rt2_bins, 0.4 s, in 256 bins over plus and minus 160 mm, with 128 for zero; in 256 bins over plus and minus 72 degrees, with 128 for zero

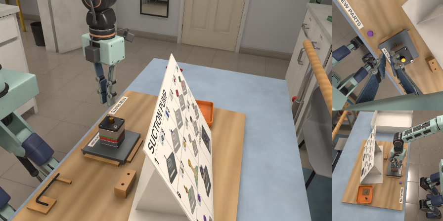R 448 36 157, 1 1 -100, 96 -28 0, 14. Base. Camera 778 -587 569, -20 82 -54, 96 27 6

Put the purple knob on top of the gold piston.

0 118 154 114 128 128 203 230 128 128 128
